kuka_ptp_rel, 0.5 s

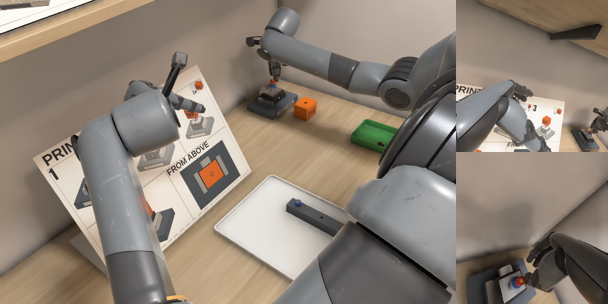R joints 32 15 1 66 -15 -76 56, 675 -404 96, 0 0 -100, 61 -79 0, 19, tips 15 30 123, 25 65 125, 6 66 125, -13 40 66. L joints 13 51 -9 113 -112 44 -126, 558 105 308, 16 -81 -56, -99 -16 -5, 96, tips 17 13 122, 29 -106 123, 6 -107 125, -18 -107 121. Torso joints 721. Base. Camera 55 504 684, 53 -57 -63, -77 -64 -7

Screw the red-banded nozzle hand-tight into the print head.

R: PTP_REL {A1 -1.10, A2 -0.60, A3 -0.13, A4 1.86, A5 -0.53, A6 -0.81, A7 0.09}
R: GRIP(25.2)
R: SET_thumb({thumb_x 1.5, thumb_y -1.7, thumb_z 0.3})
L: PTP_REL {A1 -0.06, A2 0.04, A3 0.03, A4 -0.07, A5 0.15, A6 -0.06, A7 -0.16}
